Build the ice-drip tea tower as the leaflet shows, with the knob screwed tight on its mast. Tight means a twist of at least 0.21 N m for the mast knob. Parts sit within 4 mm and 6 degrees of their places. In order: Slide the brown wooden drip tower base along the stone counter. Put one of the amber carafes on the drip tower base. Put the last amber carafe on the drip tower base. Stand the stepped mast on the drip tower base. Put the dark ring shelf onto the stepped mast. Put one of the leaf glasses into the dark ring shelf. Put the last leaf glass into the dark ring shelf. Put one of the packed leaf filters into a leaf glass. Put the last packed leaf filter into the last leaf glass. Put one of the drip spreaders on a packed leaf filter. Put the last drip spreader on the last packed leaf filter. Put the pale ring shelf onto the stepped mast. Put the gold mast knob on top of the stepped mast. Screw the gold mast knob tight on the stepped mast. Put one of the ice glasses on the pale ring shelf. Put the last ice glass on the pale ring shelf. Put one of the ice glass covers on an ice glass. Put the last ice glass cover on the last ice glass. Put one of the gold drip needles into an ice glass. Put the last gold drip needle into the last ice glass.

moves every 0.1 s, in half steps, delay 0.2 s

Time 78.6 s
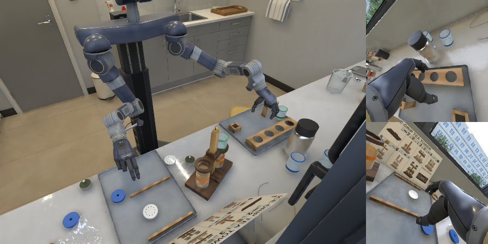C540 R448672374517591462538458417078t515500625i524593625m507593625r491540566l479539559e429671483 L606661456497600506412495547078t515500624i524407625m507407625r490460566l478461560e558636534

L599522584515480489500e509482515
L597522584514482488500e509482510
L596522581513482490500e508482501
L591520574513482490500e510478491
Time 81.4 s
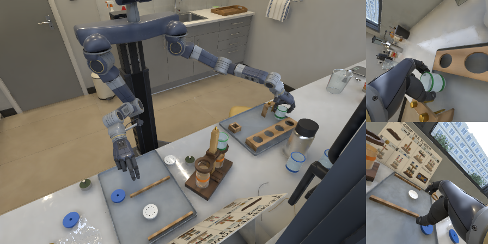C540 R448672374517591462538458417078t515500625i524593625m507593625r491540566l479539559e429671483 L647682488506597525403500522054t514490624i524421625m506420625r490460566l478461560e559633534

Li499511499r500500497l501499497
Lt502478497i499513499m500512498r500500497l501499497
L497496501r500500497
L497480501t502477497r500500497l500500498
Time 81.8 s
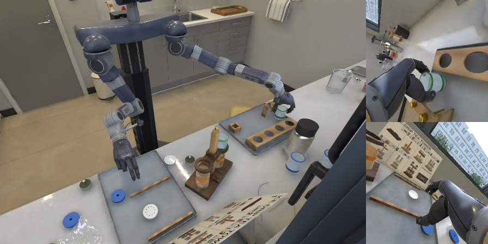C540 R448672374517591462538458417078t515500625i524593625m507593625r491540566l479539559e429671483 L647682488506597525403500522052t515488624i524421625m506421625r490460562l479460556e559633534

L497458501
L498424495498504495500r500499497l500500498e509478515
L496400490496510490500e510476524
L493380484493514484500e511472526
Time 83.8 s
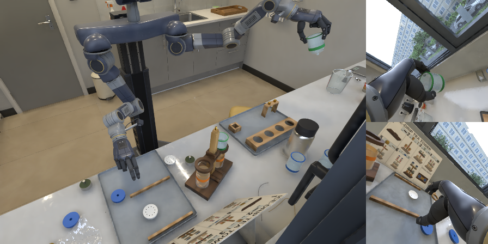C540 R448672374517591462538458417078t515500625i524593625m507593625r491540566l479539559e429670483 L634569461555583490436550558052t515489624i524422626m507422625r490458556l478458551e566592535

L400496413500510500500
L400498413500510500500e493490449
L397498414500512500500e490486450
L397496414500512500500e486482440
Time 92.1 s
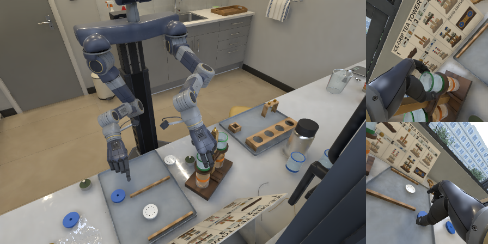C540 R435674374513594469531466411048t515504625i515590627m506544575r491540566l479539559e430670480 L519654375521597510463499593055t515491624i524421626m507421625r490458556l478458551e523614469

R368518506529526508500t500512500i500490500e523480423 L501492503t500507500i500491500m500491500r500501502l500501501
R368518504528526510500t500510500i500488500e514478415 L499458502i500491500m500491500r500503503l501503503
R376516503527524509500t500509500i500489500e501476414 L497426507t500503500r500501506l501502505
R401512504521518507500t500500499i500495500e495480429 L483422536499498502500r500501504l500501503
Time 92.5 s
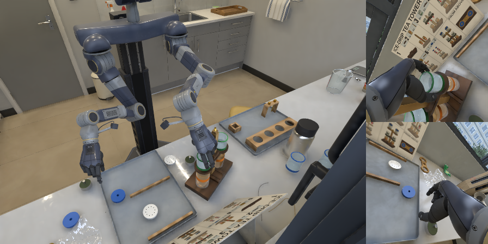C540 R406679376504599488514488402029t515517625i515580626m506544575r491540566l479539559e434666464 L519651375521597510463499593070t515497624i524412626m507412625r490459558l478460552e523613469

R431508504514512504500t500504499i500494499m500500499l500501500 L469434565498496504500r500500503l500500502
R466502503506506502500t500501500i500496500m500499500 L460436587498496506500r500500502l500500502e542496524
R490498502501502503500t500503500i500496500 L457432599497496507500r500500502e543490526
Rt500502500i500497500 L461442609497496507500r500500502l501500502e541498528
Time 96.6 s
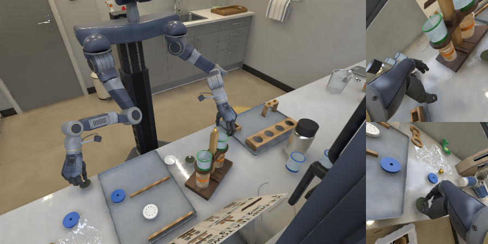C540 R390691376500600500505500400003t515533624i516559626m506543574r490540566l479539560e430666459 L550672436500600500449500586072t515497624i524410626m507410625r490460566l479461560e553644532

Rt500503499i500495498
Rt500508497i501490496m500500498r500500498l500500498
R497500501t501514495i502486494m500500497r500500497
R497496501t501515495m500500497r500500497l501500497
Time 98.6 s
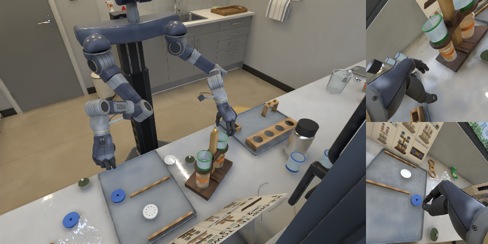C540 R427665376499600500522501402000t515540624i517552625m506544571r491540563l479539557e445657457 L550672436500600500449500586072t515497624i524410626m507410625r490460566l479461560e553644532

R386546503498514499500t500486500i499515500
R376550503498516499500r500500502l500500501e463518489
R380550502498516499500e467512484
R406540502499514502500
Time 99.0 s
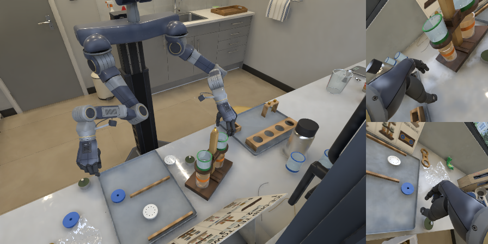C540 R405675376500600499512500401016t515525624i515568626m506544574r491540565l479539559e437662456 L550672436500600500449500586072t515497624i524410626m507410625r490460566l479461560e553644532

R434528503499510502500
R464514503
hold
hold
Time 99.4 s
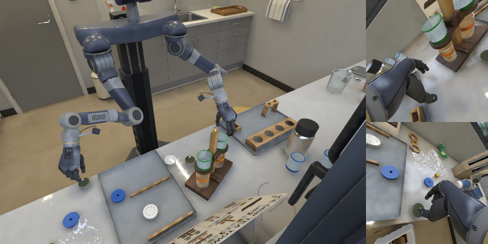C540 R389681377500600499505499400017t515524624i515569626m506544574r491540566l479539559e432663453 L550672436500600500449500586072t515497624i524410626m507410625r490460566l479461560e553644532

hold
hold
hold
hold
R493512506
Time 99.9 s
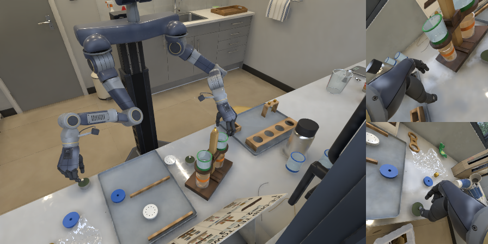C540 R389681377499600499505499400017t515524624i515569626m506544574r491540566l479539559e432663453 L550672436500600500449500586072t515497624i524410626m507410625r490460566l479461560e553644532

R487524510
R490528509
R496530505t500504500i500495500
R499530502t500505500i500494500
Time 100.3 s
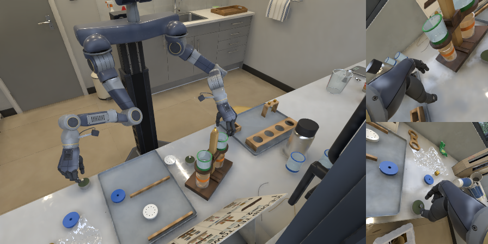C540 R388685378499600499505499400017t515524624i515569626m506544574r491540566l479539559e431665455 L550672436500600500449500586072t515497624i524410626m507410625r490460566l479461560e553644532

R498526504t500505500i500494500
R499514502t500504500i500493500
Rt500504500i501493500
R499500502t500504500i501493499
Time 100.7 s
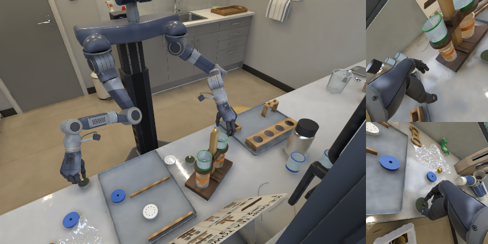C540 R388691378499600499505499400008t515530624i515561626m506544574r491540566l479539559e429667460 L550672436500600500449500586072t515497624i524410626m507410625r490460566l479461560e553644532

Rt500504500i501493499
Rt499500500i500498500
Rt500504498i501495498m500500499r499500499
Rt501509497i502491496m500500497r500500497l500500498
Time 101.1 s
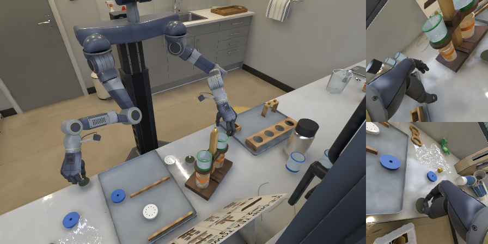C540 R388691378499600499505499400003t515532625i516556626m506544574r491540566l479539559e429667460 L550672436500600500449500586072t515497624i524410626m507410625r490460566l479461560e553644532

Rt501510497r500500497l501500497
R498496499m500500497r500500497
R498484499m500500497r500500497l501501497
R506470502m500500497r500500497
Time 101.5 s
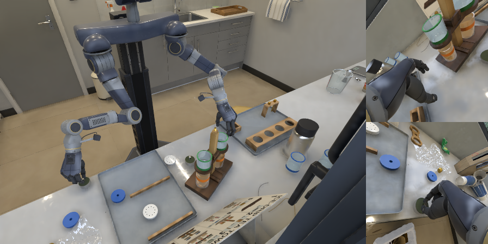C540 R388691378499600499505499400001t515533624i517555625m506544571r490540563l479539557e429667460 L550672436500600500449500586072t515497624i524410626m507410625r490460566l479461560e553644532

R536458502500496500500m500500497r500500497l500500498e522488489
R574450500500490500500m500500497r500500497l500500498e533484499
R598442499502486501500
R608436501502484501500t502508498m500500497r500501498l500501498
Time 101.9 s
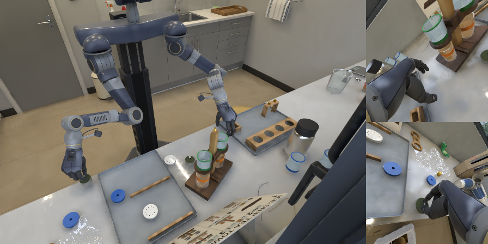C540 R396683378499600499508499400001t515533624i517555625m506544567r491540559l479540554e434665458 L549672436500600500449500586072t515497624i524410626m507410625r490460566l479461560e553644532

R612434501501484498500
R612436501501486498500
R610436500500486500500m500501498r499501499l500501499e548464494
R611434498502484501500e551458491
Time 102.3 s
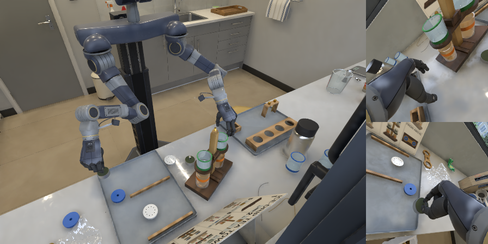C540 R421669377499600499519500402002t516533624i517555625m506544564r491540557l479541552e442660459 L550672436500600500449500586072t515497624i524410626m507410625r490460566l479461560e553644532

R611434498503484499500e548456489
R610434500501484498500r500502499e544456492
R610434500501484498500e542454493
R610434500501484498500e541450491
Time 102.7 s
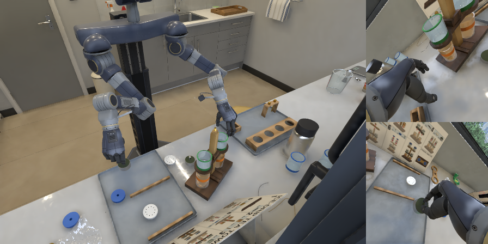C540 R446654377499600500531501405002t516533624i517555625m506545563r490542556l478542551e452651457 L550672436500600500449500586072t515497624i524410626m507410625r490460566l479461560e553644532

R611436498500484500500e540446493
R613438499500484500500
R615446500501484498500
R617458499501484498500
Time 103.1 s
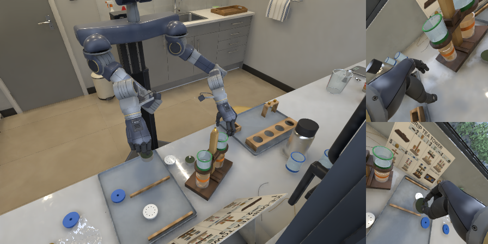C540 R471640376499600501542501409002t516533624i517555625m506545563r490543556l478542551e461639455 L550672436500600500449500586072t515497624i524410626m507410625r490460566l479461560e553644532

R624472499499484497500
R626486500499484497500
R621502500499484497500e518460499
R613512499499486497500
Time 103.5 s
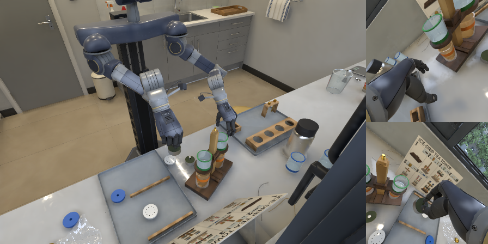C540 R498634375499600501553502415002t516533624i517555625m506545563r490543556l478542551e466629454 L550672436500600500449500586072t515497624i524410626m507410625r490460566l479461560e553644532

R589514500501490498500
R558512500501494498500
R526508500499496497500
R504502500
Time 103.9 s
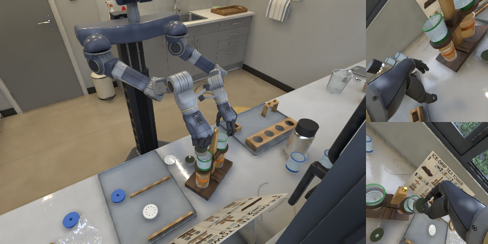C540 R519637375498600502560503420002t516533624i517555625m506545563r490543556l478542551e468622452 L550672436500600500449500586072t515497624i524410626m507410625r490460566l479461560e553644532

hold
hold
hold
hold
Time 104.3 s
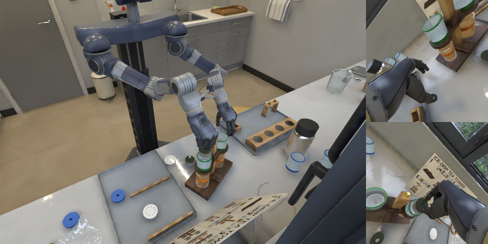C540 R520637375499600501560502420002t516533624i517555625m506545563r490543556l478542551e468622452 L550672436500600500449500586072t515497624i524410626m507410625r490460566l479461560e553644532

R496498500
R494498500
hold
hold
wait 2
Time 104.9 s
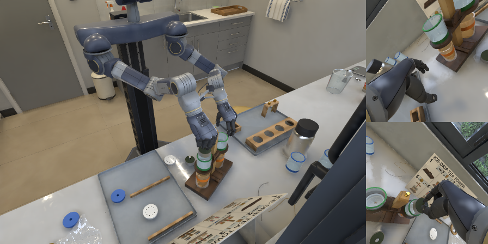C540 R519637375499600501560502420002t516533624i517555625m506545563r490543556l478542551e468622452 L550672436500600500449500586072t515497624i524410626m507410625r490460566l479461560e553644532

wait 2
R499510502496500500500t502509498i500492498
R498522504494500500500
R498526506
R497524501498500499500
R496530500
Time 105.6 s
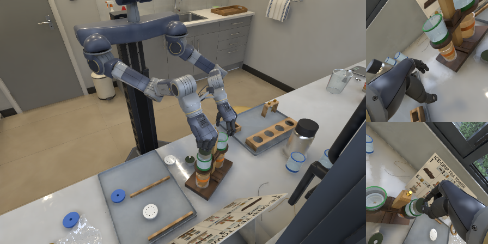C540 R520640375499600499560499420002t517534624i516556626m506545563r490543556l478542551e467626454 L550672436500600500449500586072t515497624i524410626m507410625r490460566l479461560e553644532

R496538500
R496542500
R497540501
R497530501
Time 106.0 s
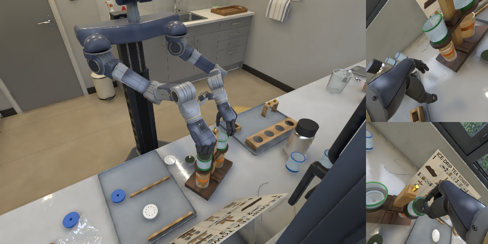C540 R520648375499600498561499420002t517534624i516556626m506545563r490543556l478542551e466631455 L550672436500600500449500586072t515497624i524410626m507410625r490460566l479461560e553644532

R497522501
hold
Rt500508498
R497502501
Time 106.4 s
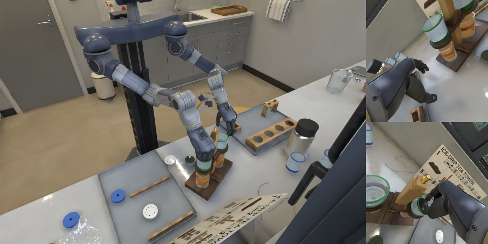C540 R520654375499600498560499420002t517534624i516555626m506545563r490543556l478542551e465633456 L550672436500600500449500586072t515497624i524410626m507410625r490460566l479461560e553644532

hold
hold
Lt500501500i498497500m499506499
Lt500506500i496492500m498522491
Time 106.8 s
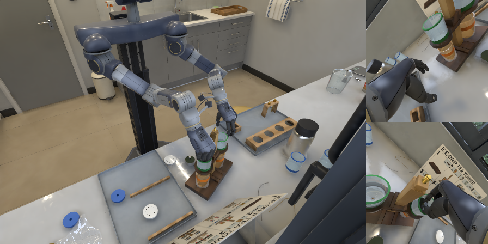C540 R520654375499600498560499420002t516534624i516555626m506545563r490543556l478542551e465633456 L550672436500600500449500586072t515497624i524410626m507410625r490460566l479461560e553644532

Lt500511499i493488499m499542470
Lt500512499i493489498m500537456
Lt500509498m502520466
Lt500504499m501505484
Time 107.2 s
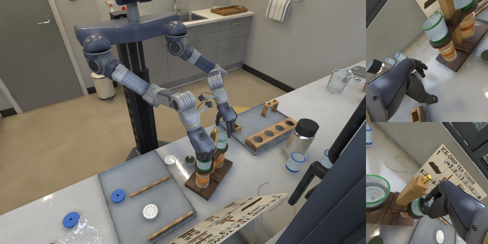C540 R520654375499600498560499420002t516534624i516555626m506545563r490543556l478542551e465633456 L550672436500600500449500586068t515506624i518398625m505446604r490460566l479461560e553644532

Lm500501493
Lm500500495
hold
hold
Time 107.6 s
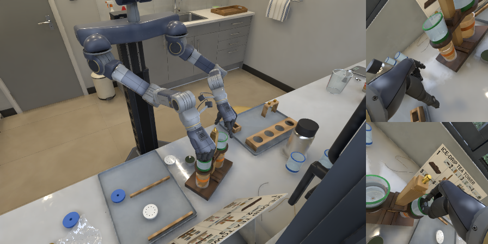C540 R520654375499600498560499420002t516534624i516555626m506545563r490543556l478542551e465633456 L550672436500600500449500586071t515512623i515395624m506457576r490460566l479461560e553644532

hold
hold
Rt500508497
hold
hold
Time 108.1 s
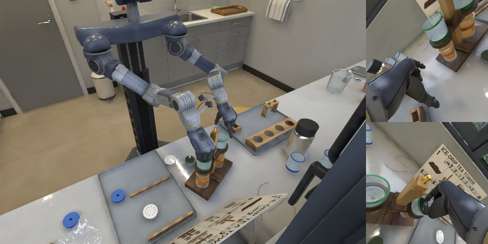C540 R520654375499600498560499420002t516534624i516555626m506545563r490543556l478542551e465633456 L550672436500600500449500586071t515512623i515395624m506457574r490460566l479461560e553644532

hold
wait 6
Rt499507498i502491497
hold
hold
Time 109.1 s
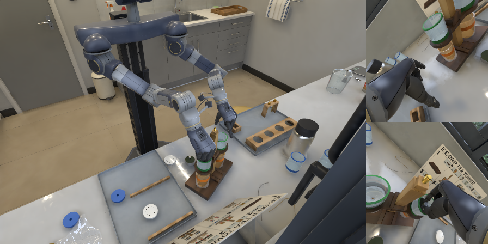C540 R520654375499600498560499420001t516534624i516555626m506545563r490543556l478542551e465633456 L550672436500600500449500586071t515512623i515395624m506457574r490460566l479461560e553644532

hold
hold
hold
hold
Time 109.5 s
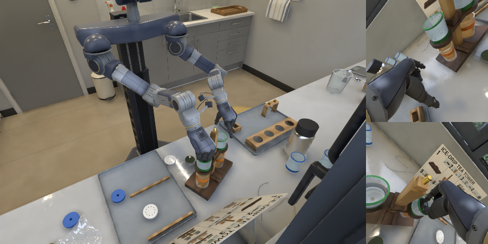C540 R520654375499600498560499420002t515534624i517555626m506545563r490543556l478542551e465633456 L550672436500600500449500586071t515512623i515395624m506457574r490460566l479461560e553644532

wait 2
Rt501507498 L495500502t500498501i500503501
Rt500504499i500496498 L479508515500502500500t500486502i500514502
Rt500499500i500501500 L458518533500504500500t500484501i500516501
Rt500498500i500502500 L436532549500506500500t500488500i500513500
Rt500497500i500503500 L417540559500508500500t500491500i500511500e464540550
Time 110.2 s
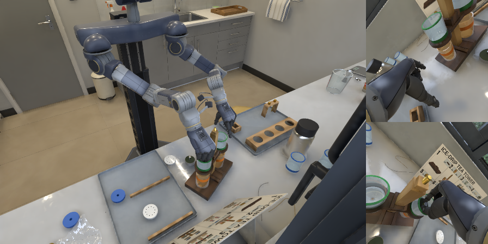C540 R520654375499600498560499420002t515533624i517555626m506545563r490543556l478542551e465633456 L547674438500600500450500587057t515503625i515405626m506457574r490460566l479461560e551647536

Rt500495500i499504500 L401542550501510498500t500487500i500512500e463536537
Ri499505500 L395540524501512498500t500487500i500512500e466532508
Rt500494501i499506501 L406526470502512501500t500490500i500512500e484520450
R496496498t501493501i500507501 L424510421502512501500t500491500i500505500e501502399
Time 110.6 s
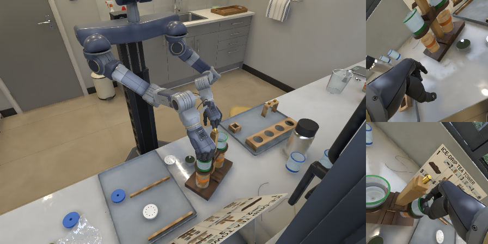C540 R520654375499600498560499420002t515533623i517556625m506545563r490543556l478542551e465633456 L528682449500600500456501590034t515488625i515421625m506457574r490460566l479461560e542655543

R496468498t501491501i500508501 L445498393500512500500t500497500e506484375
R489440500 L459490384500510500500t501496499i501507499m500500499e504470374
R450450501500504500500t500498500i500505500m500500502r500499501l500499501 L466484384500508500500i500503500m500499500e498462380
R405480500500508500500t499504500i499501500m500501504r500497503l501498503e494524510 L466482393497508501500t500494499i500505499e490460394
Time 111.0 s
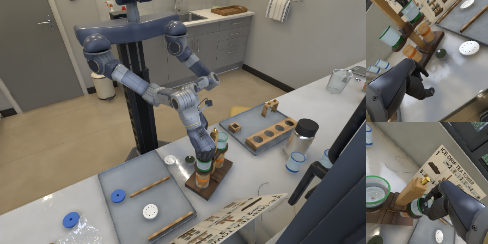C540 R519649374499600498561499420012t515527624i517562626m506545563r490543556l478542551e466630455 L514684432500600501464499593021t515479625i515428625m506457574r490460566l479461560e543653518

R375504498501510498500t500505500i499499500m500500506r500498506l501498505e484542513 L474484416497506501500t501487497i501511497m500500497r500500498l501500498
R363512497503510499500l500499504 L483488441498504499500t500500501i500501500m500500501r500500501l501500500
R361526497502510501500m500497505r500500503 L493492469i499495501m500500501r500500501l500500501
R365542496502512501500m500498504r500500502l500500502 Ll500500501
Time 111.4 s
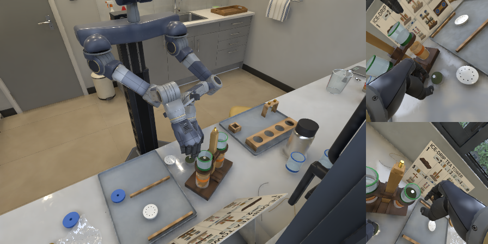C540 R499646374500600498556498417010t515530624i516564626m506545568r490540561l479539555e463638457 L507682411500600501469499595006t516469622i516438623m506456572r490460565l479461559e540645500

R372558497502512501500m500499504r500500502 L499498502497500501500
R378568497502512501500r500500502l501500502e460550507
R386576498502510501500r500500502
R395574498502510501500r500500502l500500502
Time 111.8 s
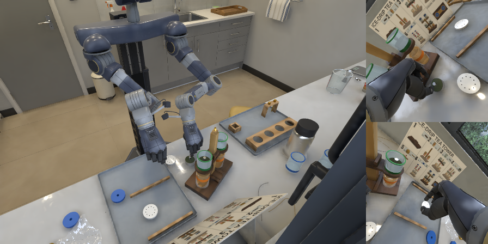C540 R470656374501600499548499412008t515530624i516563626m507543573r490540564l478539558e454650459 L507681408500600500470500595016t515475625i515432625m506456574r490460566l479461560e540645500

R416560498502508501500
R444542500499506502500
R470520500499504502500
hold
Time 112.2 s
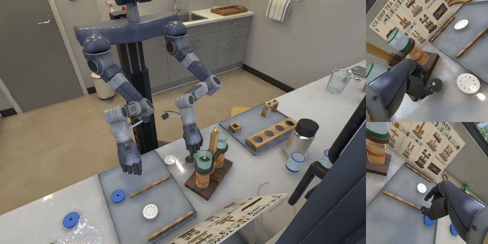C540 R450671373500600500543500409008t515530624i516563626m507543574r490540566l478539560e445659461 L506681408500600500470500595016t515475625i515431625m506456574r490460566l479461560e540645500

R499500502
hold
hold
hold
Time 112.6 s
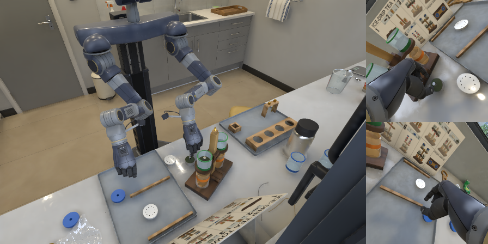C540 R448672373500600500541500409008t515530624i516563626m507543574r490540566l478539560e445659461 L507681408500600500470500595016t515475625i515431625m506456574r490460566l479461560e540645500

R500498504 L501500503
R502498505
hold
hold
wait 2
